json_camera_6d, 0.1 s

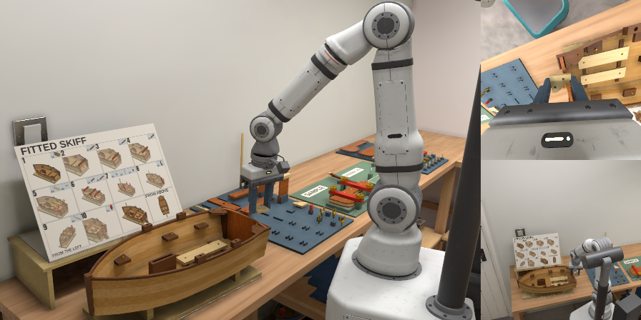R 52 124 1275, -6 94 35, -81 16 -57, 39. Camera 698, 4 -95 -30
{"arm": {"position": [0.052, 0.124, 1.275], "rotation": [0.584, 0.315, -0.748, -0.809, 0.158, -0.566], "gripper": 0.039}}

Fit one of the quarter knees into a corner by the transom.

{"arm": {"position": [0.048, 0.139, 1.235], "rotation": [0.678, 0.254, -0.690, -0.733, 0.166, -0.659], "gripper": 0.029}}
